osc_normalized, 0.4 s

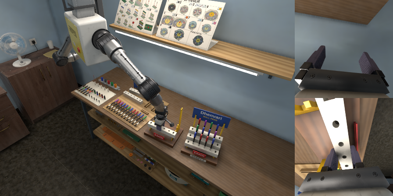R 259 -499 103, 0 0 -100, -91 -42 0, 36. L 271 409 305, 69 19 -70, -27 96 0, 94. Base. Camera -344 -1259 1171, 42 65 -63, 84 -55 -1

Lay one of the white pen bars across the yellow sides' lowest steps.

[0.001, 0.002, -0.023, 0.000, 0.000, 0.000, 0.43, 0.000, 0.000, 0.000, 0.000, 0.000, 0.000, -1.00, 0.000, 0.000, 0.000]
